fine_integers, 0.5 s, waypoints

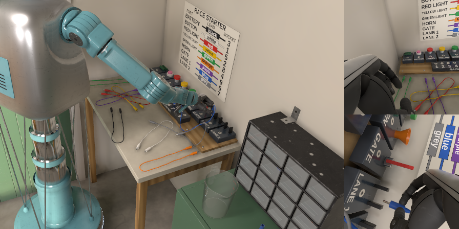R 510 -577 117, 25 -81 -53, 96 28 2, 0, tips 18 36 106, 19 58 108, 7 45 63. L 382 113 297, -4 -50 -86, -100 8 -1, 12, tips 17 -28 107, 17 -66 108, 6 -44 74. Base. Camera -757 -979 994, 73 36 -58, 50 -86 9
50987,-57741,11723,13421,17700,-7170,2,1810,3644,10586,1920,5803,10751,670,4488,6292,38208,11262,29734,18353,-19981,5014,1175,1725,-2801,10667,1739,-6584,10755,645,-4369,7403,0,0,0

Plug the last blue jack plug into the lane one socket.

51127,-57860,9291,13325,17647,-7109,0,1835,4093,10351,1943,5349,10510,671,4438,6330,38221,11270,29737,18350,-19978,5015,1237,1728,-2792,10669,1694,-6638,10807,639,-4427,7438,-1,-13,-4
